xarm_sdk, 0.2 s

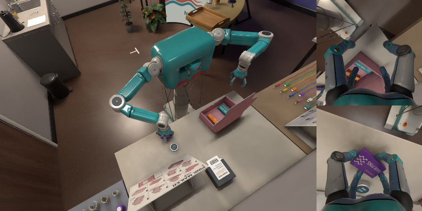R 357 -395 22, 0 1 -100, 52 85 1, 65, tips 0 -40 123, 26 0 123, 0 39 123, -27 0 123. L 352 233 166, 1 0 -100, -1 100 0, 84, tips 0 49 123, 49 0 123, 0 -49 123, -49 0 123. Base. Camera 765 -564 1035, -53 21 -82, 51 85 -11
right.set_servo_cartesian([356.5, -394.6, 21.8, 179.6, -0.2, 148.7])
right.set_gripper_position(438)
right.move_thumb(0.0, -39.8, 122.9)
right.move_index(26.0, 0.0, 122.7)
right.move_middle(0.0, 38.5, 123.1)
right.move_ring(-27.4, 0.0, 122.7)
left.set_servo_cartesian([352.4, 232.5, 165.9, -179.8, 0.4, -179.5])
left.set_gripper_position(569)
left.move_thumb(0.0, 48.9, 123.0)
left.move_index(48.7, 0.0, 122.6)
left.move_middle(0.0, -48.9, 122.7)
left.move_ring(-48.8, 0.0, 123.3)
base.move(0.0, 0.0, 0.0)

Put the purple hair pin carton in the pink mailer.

right.set_servo_cartesian([357.2, -394.6, 51.5, 179.6, -0.2, 145.2])
right.set_gripper_position(337)
right.move_thumb(0.0, -26.1, 120.0)
right.move_index(7.2, 0.0, 114.9)
right.move_middle(0.0, 17.9, 117.2)
right.move_ring(-8.6, 0.0, 114.9)
left.set_servo_cartesian([352.2, 232.7, 166.0, -179.8, 0.4, -179.5])
left.set_gripper_position(568)
left.move_index(48.7, 0.0, 122.5)
left.move_middle(0.0, -48.6, 122.7)
left.move_ring(-48.8, 0.0, 123.2)
base.move(-0.1, 0.0, 0.0)
